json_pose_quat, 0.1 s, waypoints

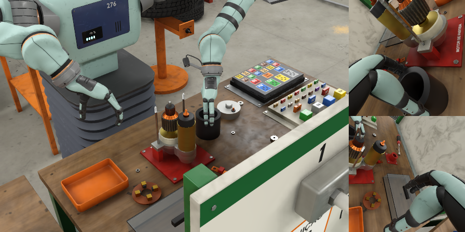R 447 -217 252, 0 0 -100, 76 65 0, 74, tips 12 -4 105, 18 82 106, 3 82 105. L 415 140 73, 0 0 -100, -77 64 0, 78, tips 13 6 105, 18 -84 106, 3 -86 105. Base. Camera 1133 -520 795, -64 48 -60, 62 79 -3
{"right": {"position": [0.447, -0.217, 0.252], "rotation": [0.001, -0.420, -0.908, -0.001], "gripper": 0.074, "thumb": [0.012, -0.004, 0.105], "index": [0.018, 0.082, 0.106], "middle": [0.003, 0.082, 0.105]}, "left": {"position": [0.415, 0.140, 0.073], "rotation": [0.002, 0.427, -0.904, 0.001], "gripper": 0.078, "thumb": [0.013, 0.006, 0.105], "index": [0.018, -0.084, 0.106], "middle": [0.003, -0.086, 0.105]}, "base": [0.000, 0.000, 0.000]}

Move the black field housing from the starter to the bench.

{"right": {"position": [0.446, -0.217, 0.253], "rotation": [0.000, -0.418, -0.908, 0.000], "gripper": 0.075, "index": [0.018, 0.083, 0.105], "middle": [0.003, 0.083, 0.105]}, "left": {"position": [0.415, 0.140, 0.076]}}
